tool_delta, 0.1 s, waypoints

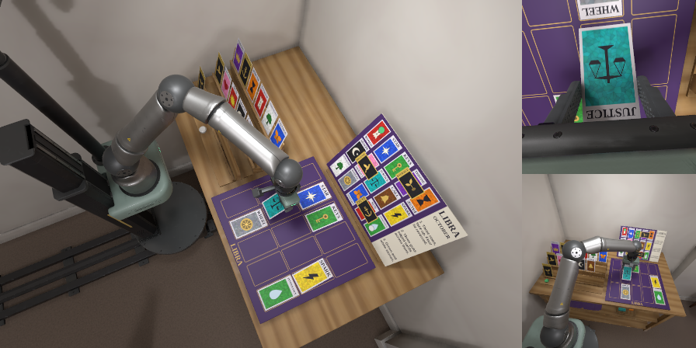R 72 939 300, 1 100 1, -39 0 92, 67. Camera 1860, 0 92 38, 100 0 0

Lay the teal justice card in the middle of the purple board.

R497474509501509500498
